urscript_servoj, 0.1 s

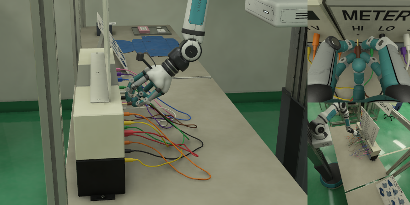R joints -29 60 109 -145 39 -44, 632 217 178, 74 0 -67, -54 -59 -60, 22, tips 0 -25 147, 23 -8 146, 5 10 144, 13 -17 93, -14 -1 144. Torso joints 970. Base. Camera 755 1674 716, -12 -93 -35, -99 13 0
servoj([-0.5094, 1.0539, 1.8997, -2.5268, 0.6795, -0.7737])
rq_move(219)
set_thumb([0.000, -0.025, 0.147])
set_index([0.023, -0.008, 0.146])
set_middle([0.005, 0.010, 0.144])
set_ring([0.013, -0.017, 0.093])
set_little([-0.014, -0.001, 0.144])
set_torso([0.970])
set_base([0.000, 0.000, 0.0000])

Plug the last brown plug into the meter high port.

servoj([-0.5093, 1.0557, 1.8796, -2.4940, 0.6625, -0.7913])
rq_move(243)
set_middle([-0.005, 0.002, 0.137])
set_ring([0.013, -0.017, 0.094])
set_little([-0.003, 0.004, 0.138])
